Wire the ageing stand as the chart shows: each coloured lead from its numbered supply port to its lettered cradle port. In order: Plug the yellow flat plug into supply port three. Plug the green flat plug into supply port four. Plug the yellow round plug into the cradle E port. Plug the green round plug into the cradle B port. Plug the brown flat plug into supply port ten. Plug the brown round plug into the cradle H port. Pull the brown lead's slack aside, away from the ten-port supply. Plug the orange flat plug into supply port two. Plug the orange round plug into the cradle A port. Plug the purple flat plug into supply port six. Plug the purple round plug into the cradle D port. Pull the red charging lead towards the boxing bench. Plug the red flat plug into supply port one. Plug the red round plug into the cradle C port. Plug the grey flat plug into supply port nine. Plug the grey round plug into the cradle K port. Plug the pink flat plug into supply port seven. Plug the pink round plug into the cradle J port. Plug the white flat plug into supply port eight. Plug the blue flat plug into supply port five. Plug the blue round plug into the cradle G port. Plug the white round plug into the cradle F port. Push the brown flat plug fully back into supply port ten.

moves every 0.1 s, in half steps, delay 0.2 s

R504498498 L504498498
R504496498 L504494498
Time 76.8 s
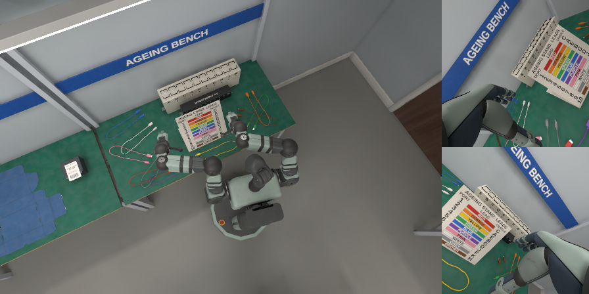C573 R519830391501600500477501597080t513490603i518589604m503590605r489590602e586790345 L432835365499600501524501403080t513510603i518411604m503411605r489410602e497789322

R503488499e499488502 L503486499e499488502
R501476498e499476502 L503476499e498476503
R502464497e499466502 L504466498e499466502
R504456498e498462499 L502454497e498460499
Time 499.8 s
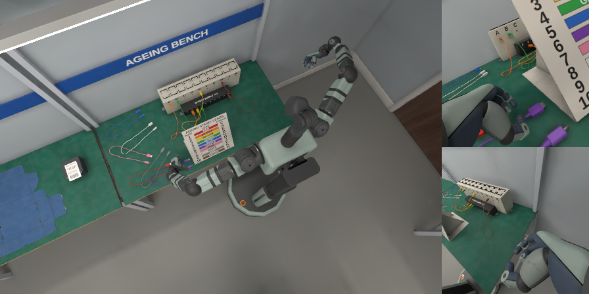C573 R640843492470560425448556565010t514523591i514555591m506537562r492534556e668783441 L444925360540590520545500411009t514476591i515445592m506464562r492466556e473828302

L502514501
hold
hold
Lt500499500i500502500
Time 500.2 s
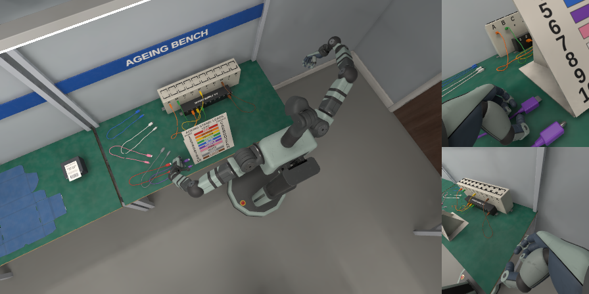C573 R640843492470560425448556565010t514523591i514555591m506537562r492534556e668783441 L445931361539590520546500411009t515476591i515445592m506464562r492466556e475835302

Lt500496500i501505500
hold
Li501505500
Lt500497500i501505500
Li500505500
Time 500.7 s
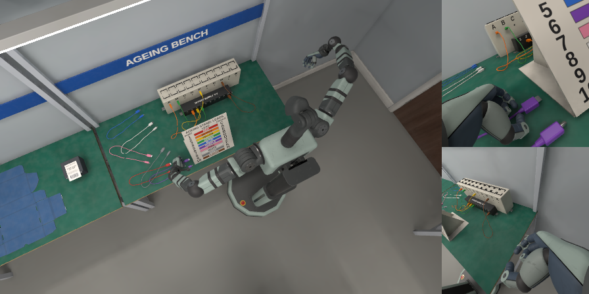C573 R640843492470560425448556565010t514523591i514555591m506537562r492534556e668783441 L445931361539590520546500411004t515474591i515450592m506464562r492466556e475835302

Li500505500
Lt499497500i500504500
Lt499496500
Lt499500499i500501499
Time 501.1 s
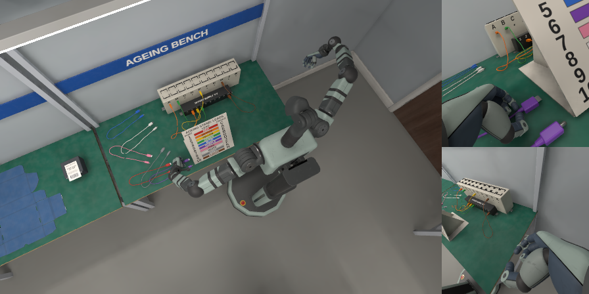C573 R640843492470560425448556565010t514523591i514555591m506537562r492534556e668783441 L445931361539590520546500411000t515472591i516455592m506464562r492466556e475835302

Lt500496498i501505497m500500499r500500499
Lt501492496i502509495m500500497r500500497
Lt501493497i502507496
Lt500495499i501504498m500500497
Lt500495498m500500497r500500498
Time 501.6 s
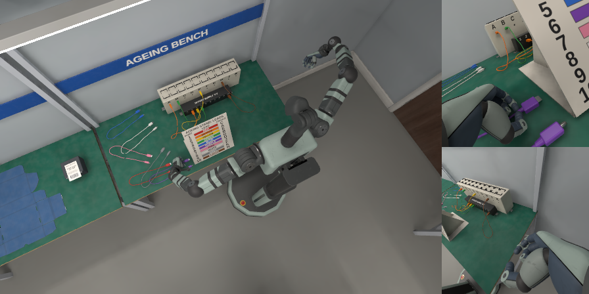C573 R640843492470559425448556565010t514523591i514555591m506537562r492534556e668783441 L445931362539590520546500411000t515471590i516458591m506464560r492466554e475835302

Lr500500498
Lm500500497r500500498
hold
Li500505497m500500498r500500498
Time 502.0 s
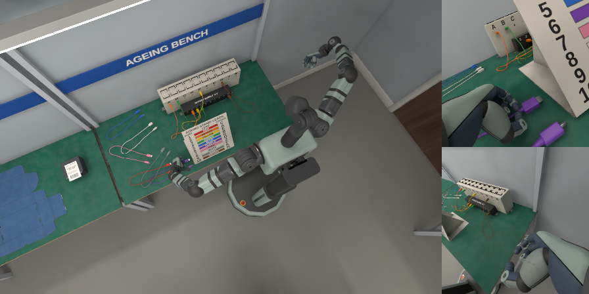C573 R640843492470560425448556565010t514523591i514555591m506537562r492534556e668783441 L445931361539590520546500411000t515470590i517457592m506464557r492466551e475835302

Lt500496498i500503497
Lt500500499i500497499m500500502r500500501
Lt500504501i499491500m500500506r500501505
Lt500505501i499489500
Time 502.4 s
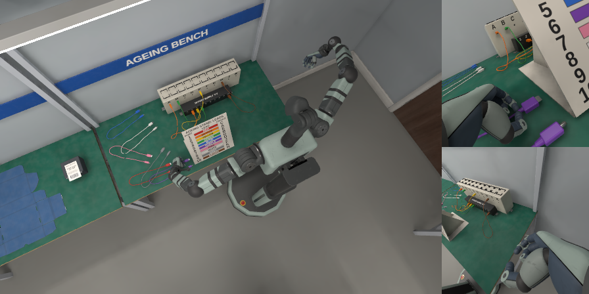C573 R640843492470560425448556565010t514523591i514555591m506537562r492534556e668783441 L445931361539590520546500411000t515470590i516457591m506464555r492466549e475835302

Lt500506501r500500504
Lm499500503
Lt500504500
hold
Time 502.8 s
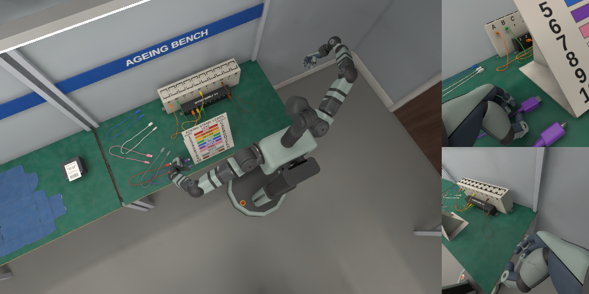C573 R640843492470560425448556565010t514523591i514555591m506537562r492534556e668783441 L445931362539590520546500411007t515475590i515446591m506464561r492466555e475835302

L504500497t499502501
L506500501
L506500501t500497500i500503499m500500499
Lt501493498i501506498m500500497r500500498
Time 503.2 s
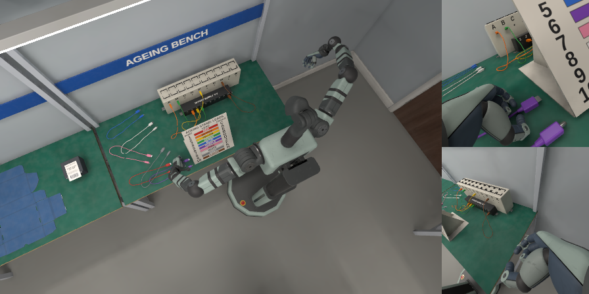C573 R640843492470560425448556565010t514523591i514555591m506537562r492534556e668783441 L445931362539590520546500411009t515477590i515445591m505464562r492466555e475835302

Lt501490496i501509496
Li501508497m501500497r500500497
Lt501494498m501500497
Lt500498500i500502500r500500498
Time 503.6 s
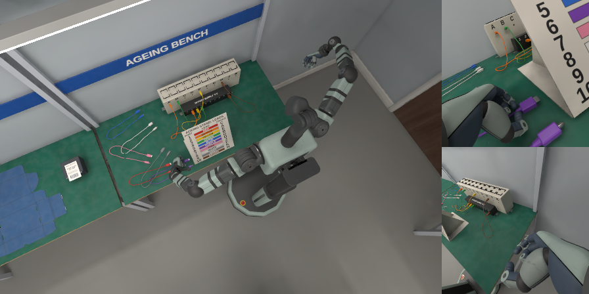C573 R640843492470560425448556565010t514523591i514555591m506537562r492534556e668783441 L446931362539590520546500411000t515469588i516452589m505464560r492466553e475835302

Lt500500501i500501501m500500497r500500498
Lt500500501r500500498
Lt500499501m500500497r500500498
Lt500498500i500502500r500499498
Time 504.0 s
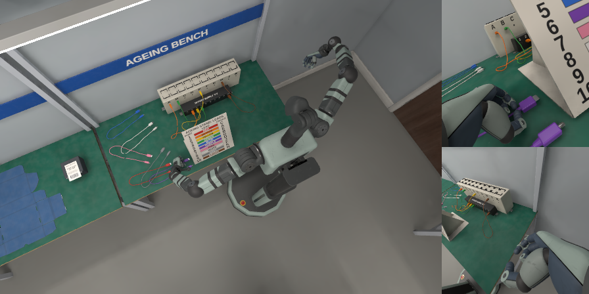C573 R640843492470560425448556565010t514523591i514555591m506537562r492534556e668783441 L446931362539590520546500411000t515468588i516453589m506464556r492466551e475835302

Lm500499499
Lm500499499
Lt500497499i500503499r500499499
hold
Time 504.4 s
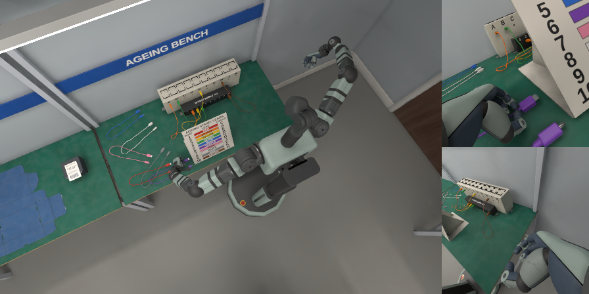C573 R640843492470560425448556565010t514523591i514555591m506537562r492534556e668783441 L446931362539590520546500411000t515468589i516454590m506463554r492465549e475835302

hold
Lt501496499
Lt501495498i501504498r500499499
Lt501494498i501505498m500499499
Lt501493497i501506497
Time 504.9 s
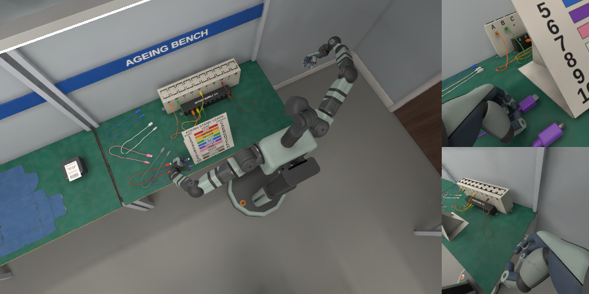C573 R640843492470560425448556565010t514523591i514555591m506537562r492534556e668783441 L446931362539590520546500411000t515468589i516454590m506463553r492464548e475835302

Lt501492497i501507497
L501486498t501492496i501508496
L496464494501500498500
L492446494501498498500t501494497i501506497
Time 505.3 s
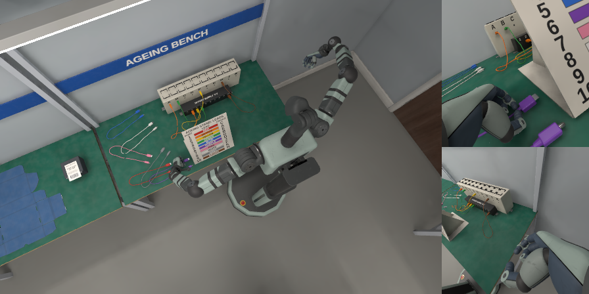C573 R640843492470560425448556565010t514523591i514555591m506537562r492534556e668783441 L446930362539590520546500411000t515467590i516454591m506462553r492464547e475834302

L492440494t501497499i501504499
L496440496501500498500e461414565
Re500498500 L499446497500500496500t500495498i501505498e473436563
L497466496t500493497i501506497e487468531
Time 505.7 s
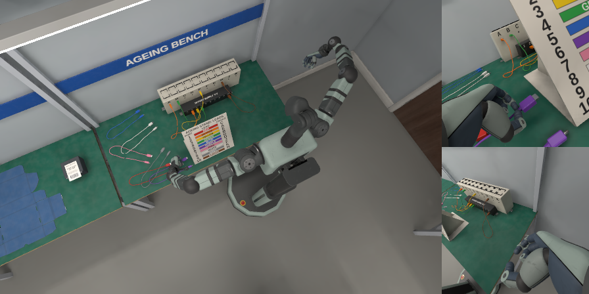C573 R640843491470560425448555565010t514523591i514555591m506537562r492534556e668783441 L444919360539590521547500412000t515468590i516454591m506462552r492464547e470822305

Li501507496e497494505
L503498495t501494497i501506497
Lt501496498i501505498
hold
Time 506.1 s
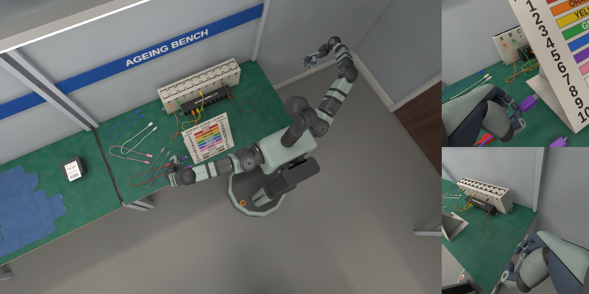C573 R640843492470559425448556565010t514523591i514555591m506537562r492534556e668782440 L443914360540589521547499412000t514467590i516454592m506462552r492464547e467813314

Li501505497m500500501
Lt501495498
L500500500
hold
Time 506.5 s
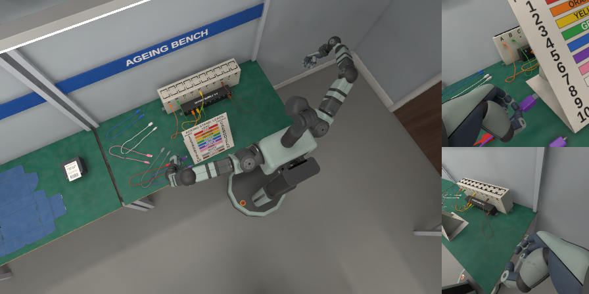C573 R640843492470560425448556565010t514523591i514555591m506537562r492534556e668783440 L443914360540589521547499412000t515468591i516454592m506462553r492464547e467813314

hold
hold
L505520503
L509540504501500503500
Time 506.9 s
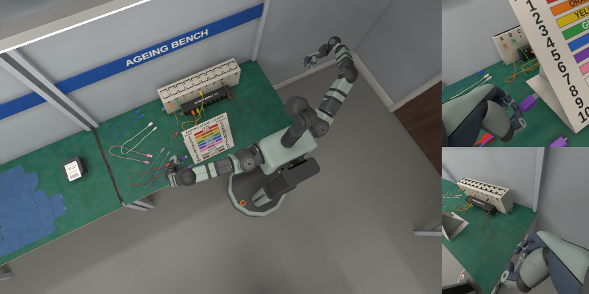C573 R640843492470560425448556565010t514523591i514555591m506537562r492534556e668783440 L443914360540589521547499412000t515468591i516454592m506462553r492464547e467813314

L507546499500500504500e533568434
L507544499t500493497i501506497e538576441
L510542503t501492496i502507496
L510540503499502502500t501491495i502508495m500500499
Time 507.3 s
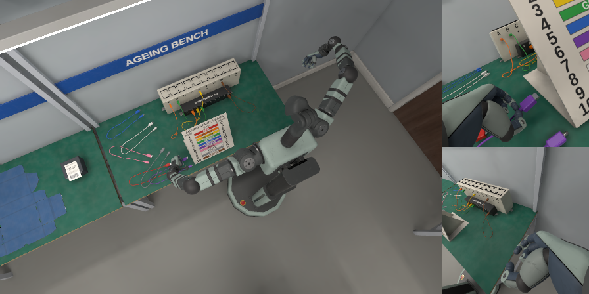C573 R640843492470560425448556565010t514523591i514555591m506537562r492534556e668783440 L444923361539590521547500412000t515468591i516455592m506462553r492464547e471823305

L506528501t501494497i501505497
L503512499t501495497
hold
Lm500500501
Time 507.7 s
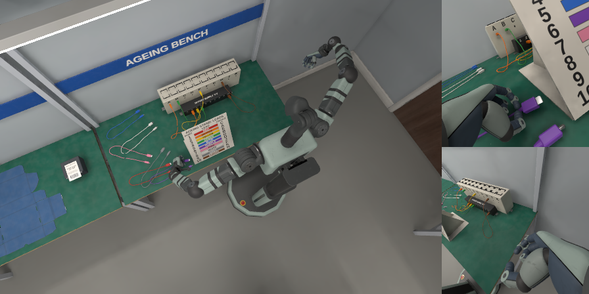C573 R640843492470559425448556565010t514523591i514555591m506537562r492534556e668783440 L446930362539590520546500411000t514467591i518455592m506462553r492464547e475835301

hold
hold
Lt501495497
Lt501498498i500502498m500501502r500501502
Lt501503499i499497499m500502506r500501504
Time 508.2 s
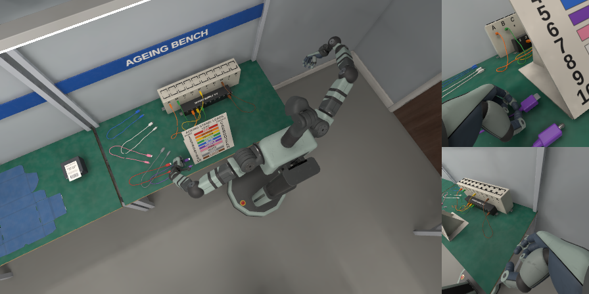C573 R640843492470560425448556565010t514523591i514555591m506537562r492534556e668783440 L446930362539590520546500411000t514467591i516455592m506462553r492464547e475835301

Lt501506500i499493500m499500506r500502507
Lt500507501i498492501m499500505r500502506
Lt500504500i499495501m500500504r500501504
Lm500500502r500500502
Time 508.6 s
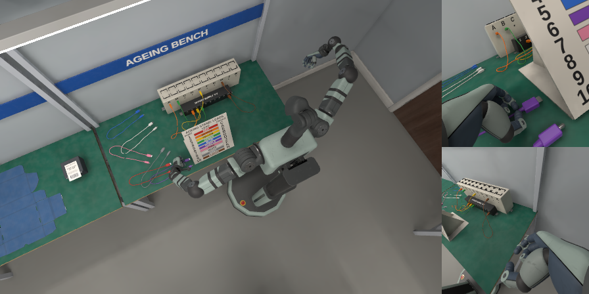C573 R640843492470560425448556565010t514523591i514555591m506537562r492534556e668783440 L446930362539590520546500411001t515471590i516450591m505463559r492465552e475835301

Lm500500502r500500501
hold
L501502498
L501506498t500498500i500502500
Lt500495500i501505500
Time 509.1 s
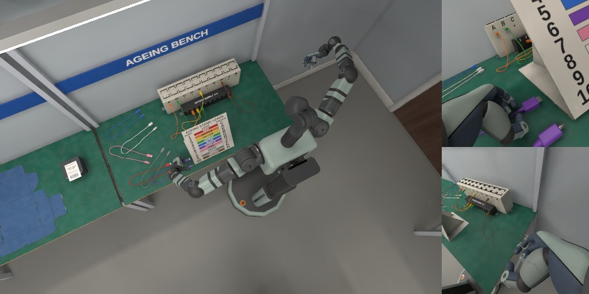C573 R640843492470560425448556565010t514523591i514555591m506537562r492534556e668783440 L446930362539590520546500411006t515474590i515447592m505463562r492466555e475835302

Lt500496500
Li501505500
Lt499498500i500505500
Li500505500
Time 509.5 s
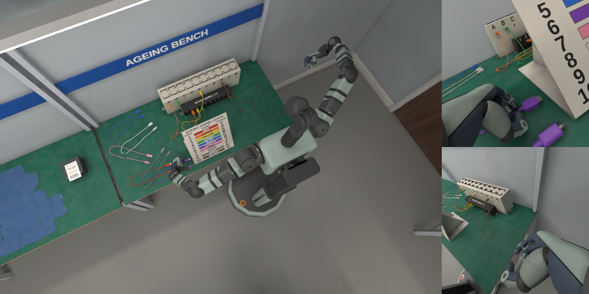C573 R640843492470560425448556565010t514523591i514555591m506537562r492534556e668783440 L446931362539590520546500411001t515471590i516451592m505463562r492466555e476836302

Lt499497500i500505499
Lt500496500i501505499
Lt500501500i500501499
L503502499t500496498i501504497m500500499r500500499
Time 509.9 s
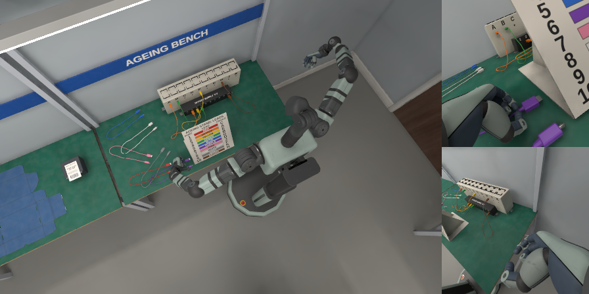C573 R640843492470559425448556565010t514523591i514555591m506537562r492534556e668783440 L446931362539590520546500411000t515469590i516455592m505463562r492466555e475836302

Lt501493496i502508495m500500497r500500497
Lt501490495i502510494
Lm500500497
Lm500500497r500500498
Lr500500498
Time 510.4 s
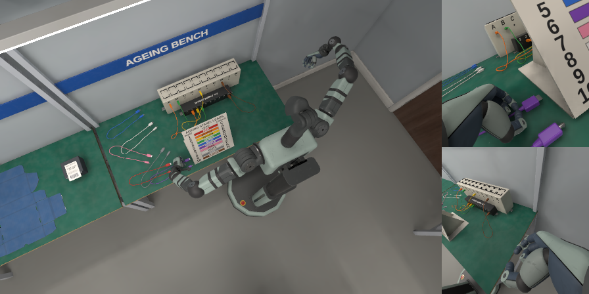C573 R640843492470560425448556565010t514523591i514555591m506537562r492534556e668783440 L446931362539590520546500411000t515469590i516457591m505463560r492466553e475836302

Lm500500497r500500498
Lr500500498
hold
Lt500494497i501505497m500500501r499500500
Lt500501499i500496499m500499503r500500504
Lt499505501i498491500m500500504r500501505
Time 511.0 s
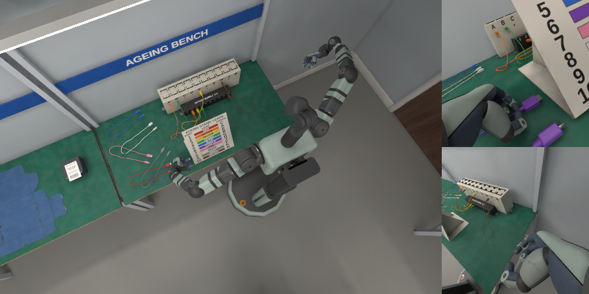C573 R640843492470560425448556565010t514523591i514555591m506537562r492534556e668783440 L446931362539590520546500411000t515469590i516457591m505463556r492466550e475836302

Lt499506501i498490500r500500505
Lt499507502i498491501m500500502
Lt499506502i499494501m500500502
Lt499506502i499496501
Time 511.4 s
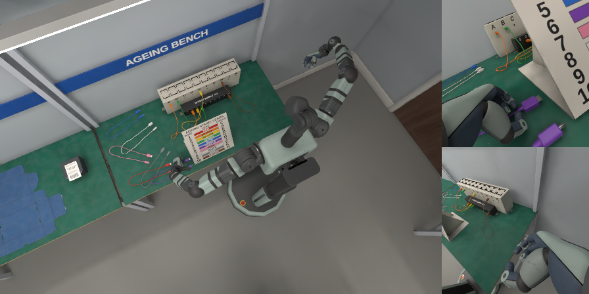C573 R640843492470559425448556565010t514523591i514555591m506537562r492534556e668783440 L446931362539590520546500411003t515471589i515448591m505463560r492467555e476836302

hold
L505502498t500501500i500501499m500500501
L511502501t500495498i501506498m500500499r500500498
Lt501491497i502509497m500500497
Lt501491497i501509497r500500497
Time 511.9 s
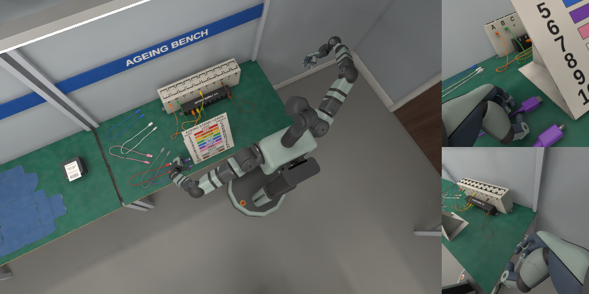C573 R640843492470559425448556565010t514523591i514555591m506537562r492534556e668783440 L446931362539590520546500411008t514475590i514444591m505463561r491466556e475836302

Li501506498m500500497
Lm500500497r500500498
Lt500499500i500501500r500500498
Lt500500501i500500501m500500497r500500498
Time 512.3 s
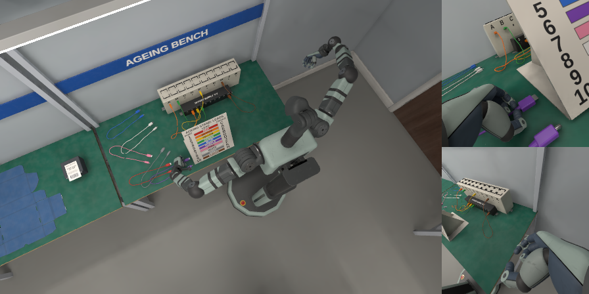C573 R640843492470560425448556565010t514523591i514555591m506537562r492534556e668783440 L447931362539590520546500411000t515467588i516452589m505463558r491466553e476836301

Lt500499501i500501501r500500498
Lm500500498r500500498
Lt500498500i500502500r500499498
Lm500499499
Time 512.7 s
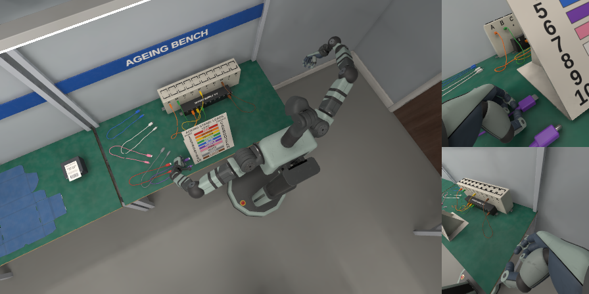C573 R640843492470560425448556565010t514523591i514555591m506537562r492534556e668783440 L447931362539590520546500411000t515467589i516452590m505463555r491466550e476836301

Li500503499r500499499
Lt500498499r500499499
hold
hold
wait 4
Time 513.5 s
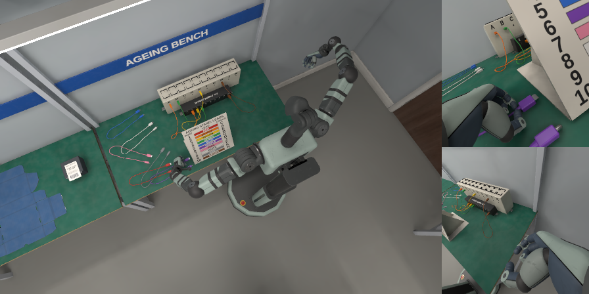C573 R640843492470560425448556565010t514523591i514555591m506537562r492534556e668783440 L447931362539590520546500411000t515467589i516453590m505462553r491464548e476836301

hold
L498476495
L495454493500498500500
L492446494t500497499
L493450496503498499500e464422549
L498452499502498496500e459426578
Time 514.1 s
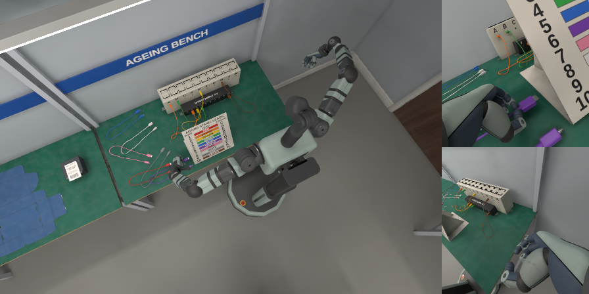C573 R640843492470560425448556565010t514523591i514555591m506537562r492534556e668783440 L446925361538590520547500412000t515467589i516453591m505462553r491464548e474830301

L496444496502496496500t501496498i501504498e471436577
L489422490504494496500t501495498i501505498e484436564
L482406487506492496500t501493497i501506497r500499499
L486434488t501492496i501507496m500500499
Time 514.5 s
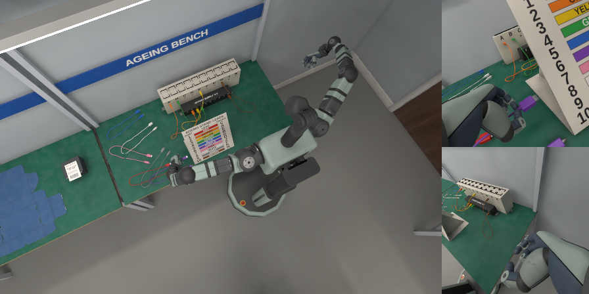C573 R640843492470559425448556565010t514523591i514555591m506537562r492534556e668782441 L444913360539589522549500413000t515467589i516453591m505462553r491464548e466813315

L496474494i502508496
Lt501493497i502507497
Lt500496498i500504498
Lt500497499i499504498
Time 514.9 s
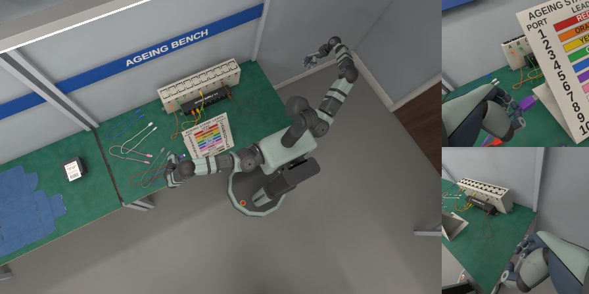C573 R641843492470560425448555565010t514523591i514555591m506537562r492534556e668783440 L441902359539588525552501414000t515466589i516453591m505462553r491463547e466804322

Lm500500501
hold
Lr500501501
hold
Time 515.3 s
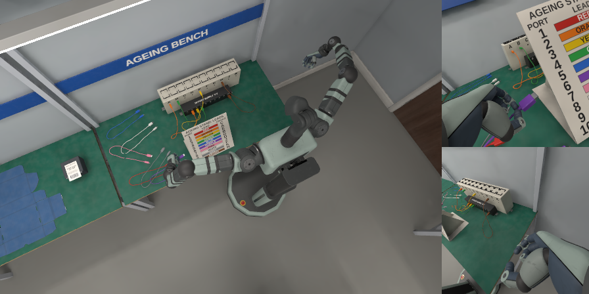C573 R640843492470560425448556565010t514523591i514555591m506537562r492534556e668783440 L441902359540588525552501414000t515467590i515453591m505462553r491463547e466804321

L499488497
L495464493501498498500
L487438489501496498500
L481416488501494498500
L476404486503490495500
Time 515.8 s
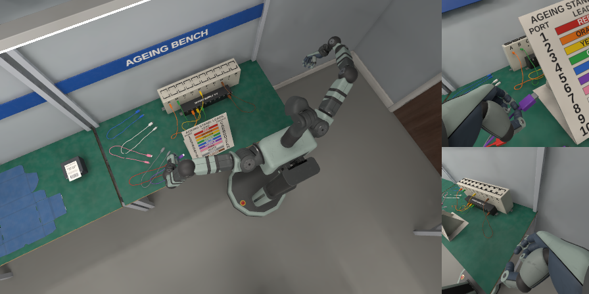C573 R640843492470560425448556565010t514523591i514555591m506537562r492534556e668783440 L440898358540588526552501415000t515467590i515453591m505462553r491464548e466801322

L475398483504486493500t501496498i501504498
L472398484504482491500t501495497i501505497
L470400485507478490500t501494497i501506497r500499499
L467402486510474489500t501493496i501507496
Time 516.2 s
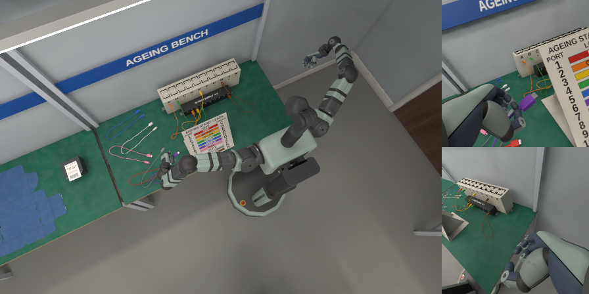C573 R640843492470559425448556565010t514523591i514555591m506537562r492534556e668783440 L435878356541586530559501419000t515467590i516453591m505462553r491464548e469789324

L466402488512470486500t501496498i501504498m500500499
L463402488512466484500
L462404490516462486500e521468488
L462404492519460485500m500500501e521470493
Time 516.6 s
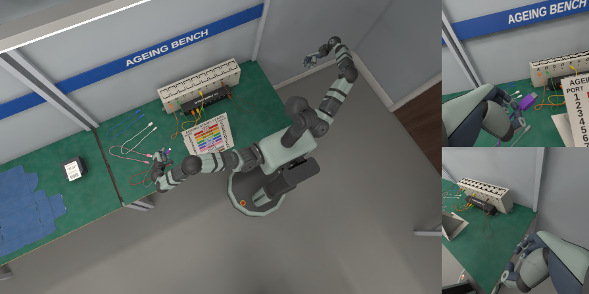C573 R640843492470559425448556565010t514523591i514555591m506537562r492534556e668783440 L427856354541580544573500432000t515467590i516453591m505462553r491463547e474779320

L460406496521456484500r500501501e525466495
L458406499525452486500e527462504
L459408502528448489500e527460518
L459412506529446492500e528458534
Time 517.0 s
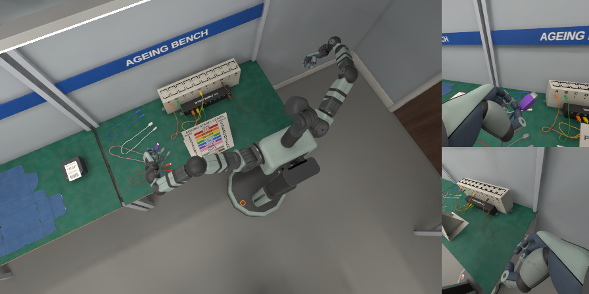C573 R640843492470559425448556565010t514523591i514555591m506537562r492534556e668783440 L418834353532568566591498458000t515467590i516453591m505462553r491464547e480772318

L458414513532446494500e527458554
L457416519533446496500e525460575
L456420525533444501500e527464598
L456422534531444504500t500496498e531472618
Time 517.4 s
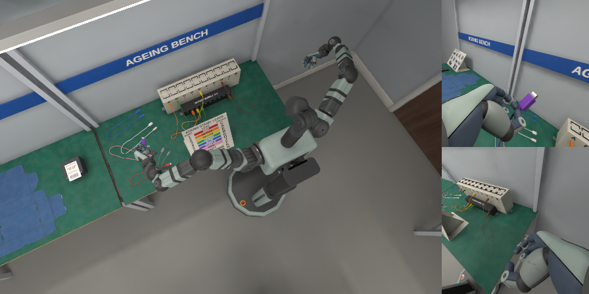C573 R640843492470560425448555565010t514523591i514555591m506537562r492534556e668783440 L406811356500546589600496502000t515467590i516453591m505462554r491464548e487761329

L457424546530448508500t501495497i501505497e540482622
L461430556527452509500t501494497i501506497m500500499r500499499e549488609
L464436564522460509500t501493496i501507496e549494594
L468442573515468510500t501492496i501508496
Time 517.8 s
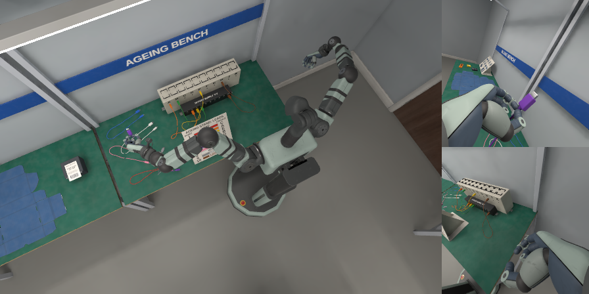C573 R640843492470560425448556565010t514523591i514555591m506537562r492534556e668783440 L396795363466527590593496536000t515467590i516453591m505462554r491464548e493757348

L475452581510478507500t501491495i501509495
L481464578507486504500
L489476564505490503500
L495486542504494502500t501494497i501506497
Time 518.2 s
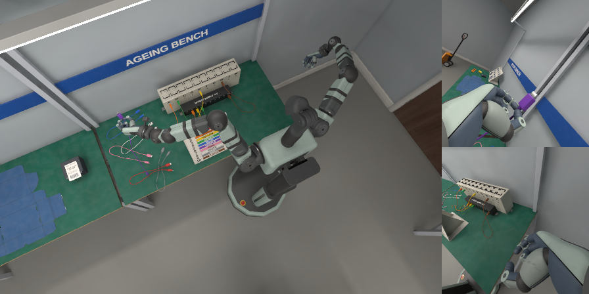C573 R641843492470559425448556565010t514523591i514555591m506537562r492534556e668782440 L387781382444512582582496557000t515466590i515453592m505462553r491463547e503757368

L498492517t501496499i501504498
L500498500500498500500
hold
L500500496m500500501
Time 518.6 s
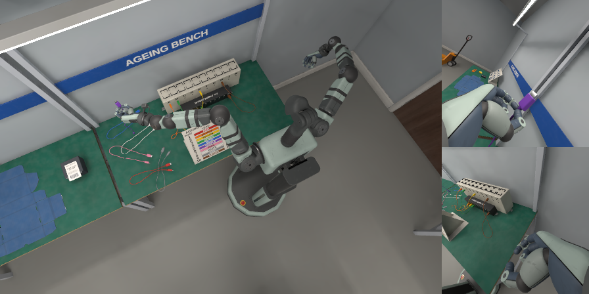C573 R641843492470559425448556565010t514523591i514555591m506537562r492534556e668782440 L386778390441510580580495560000t515466590i515453592m505462553r491463547e504758371

hold
hold
L498500495
hold
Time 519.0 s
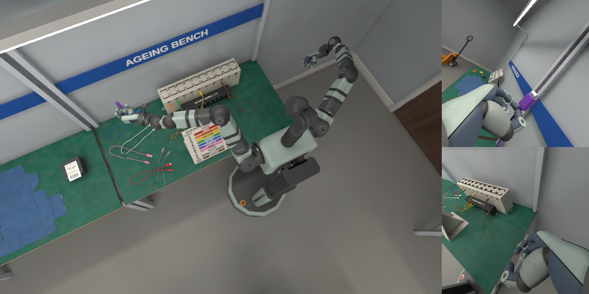C573 R641843492470559425448556565010t514523591i514555591m506537562r492534556e668782440 L386778390440510580580495560000t515466590i516453592m505462553r491463547e504758371

hold
L500500496
hold
hold
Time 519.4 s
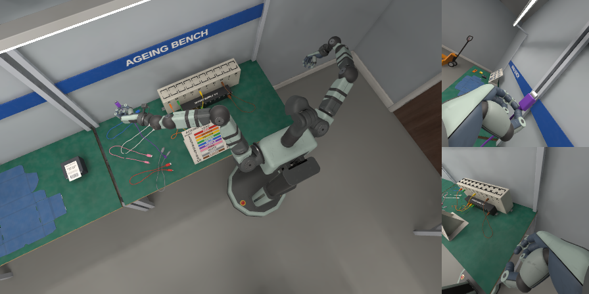C573 R641843492470559425448556565010t514523591i514555591m506537562r492534556e668782440 L386778390440510580580495560000t515466590i516453592m505462553r491463547e504758371

hold
hold
hold
hold
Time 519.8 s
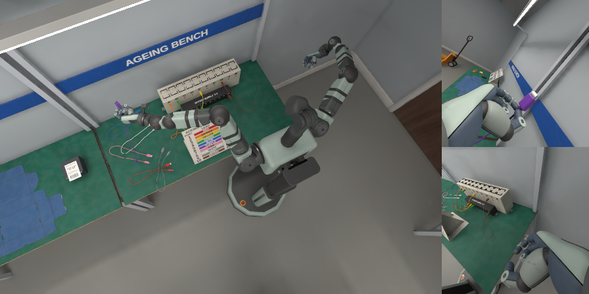C573 R641843492470559425448556565010t514523591i514555591m506537562r492534556e668782440 L386778390440510580580495560000t515466590i516453592m505462553r491463547e504758371

hold
hold
hold
hold
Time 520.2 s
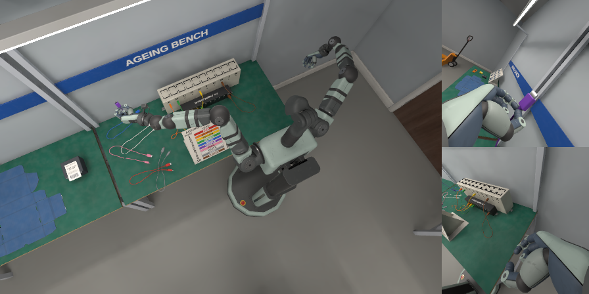C573 R641843492470559425448556565010t514523591i514555591m506537562r492534556e668782440 L386778390440510580580495560000t515466590i516453592m505462553r491463547e504758371

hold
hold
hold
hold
